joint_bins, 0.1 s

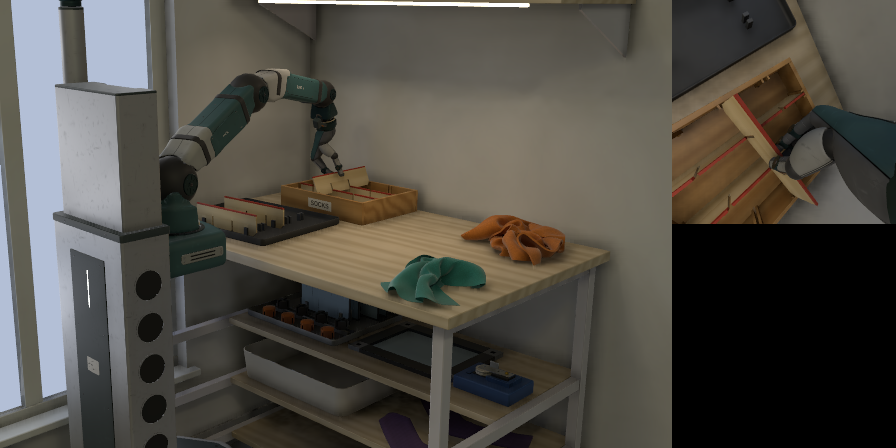R joints -14 54 47 67 -87, 733 139 96, 29 -55 -79, -4 81 -58, 4, tips 15 35 124, 21 54 126, 4 54 124. Torso joints 488. Base. Camera -1056 -1579 587, 70 67 -25, 70 -72 1

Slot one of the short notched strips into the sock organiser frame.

129 128 128 127 127 11 128 128 128 128 128 128 128 128 128 128 128 128 128
